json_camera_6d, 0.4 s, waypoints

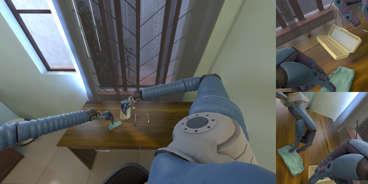R -113 186 810, -10 89 44, -81 -33 48, 0, tips 17 31 144, 15 56 142, 6 35 81, -9 32 70. L -233 273 842, 40 79 47, -7 54 -84, 0, tips 17 -31 144, 15 -55 142, 6 -32 78, -9 -31 71. Camera 767, 0 -81 -59
{"right": {"position": [-0.113, 0.186, 0.810], "rotation": [-0.575, 0.303, -0.760, -0.811, -0.329, 0.483], "gripper": 0.000, "thumb": [0.017, 0.031, 0.144], "index": [0.015, 0.056, 0.142], "middle": [0.006, 0.035, 0.081], "ring": [-0.009, 0.032, 0.070]}, "left": {"position": [-0.233, 0.273, 0.842], "rotation": [0.916, -0.302, -0.264, -0.065, 0.538, -0.840], "gripper": 0.000, "thumb": [0.017, -0.031, 0.144], "index": [0.015, -0.055, 0.142], "middle": [0.006, -0.032, 0.078], "ring": [-0.009, -0.031, 0.071]}}

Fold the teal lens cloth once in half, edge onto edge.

{"right": {"position": [-0.105, 0.186, 0.808], "rotation": [-0.579, 0.306, -0.756, -0.811, -0.318, 0.492], "gripper": 0.000, "thumb": [0.016, 0.028, 0.142], "index": [0.015, 0.056, 0.142], "middle": [0.006, 0.034, 0.082], "ring": [-0.009, 0.032, 0.071]}, "left": {"position": [-0.206, 0.273, 0.856], "rotation": [0.909, -0.137, -0.394, -0.262, 0.547, -0.795], "gripper": 0.000, "thumb": [0.015, -0.028, 0.143], "index": [0.015, -0.055, 0.142], "middle": [0.006, -0.033, 0.080], "ring": [-0.008, -0.031, 0.071]}}
